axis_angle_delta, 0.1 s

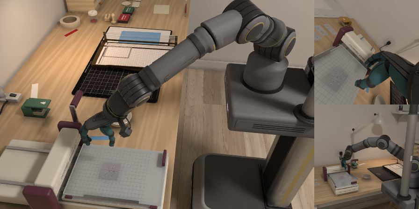R 548 354 156, 0 1 -100, 100 0 0, 52, tips 12 6 104, 17 72 105, 4 72 105. Camera 326 838 770, 9 -73 -68, -99 -13 0

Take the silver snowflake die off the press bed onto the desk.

position: -2.1 2.9 -2.4; rotation: 0.61 0.44 0.67 0.4; gripper: 5.3; thumb: 0.0 0.0 0.0; index: 0.0 0.0 0.0; middle: 0.0 0.0 0.0
